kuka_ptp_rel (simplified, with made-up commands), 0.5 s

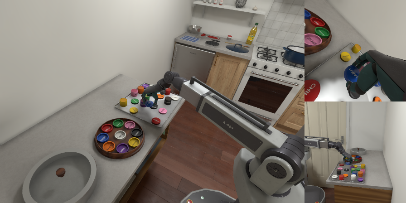R joints 43 93 102 20 -61 -33, 583 -411 932, 0 1 -100, 97 -25 0, 47, tips 15 14 122, 25 76 123, 6 76 123, -8 29 72, -17 31 62. Torso joints 601. Camera 508 419 1565, 5 -80 -60, -99 -13 9

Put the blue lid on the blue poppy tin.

PTP_REL {A1 0.83, A2 2.75, A3 45.5, A4 -12.77, A5 1.50, A6 22.15}
GRIP(32.3)
SET_ring({ring_x 0.3, ring_y -0.5, ring_z -4.8})
SET_little({little_x -0.5, little_y 1.0, little_z -3.6})
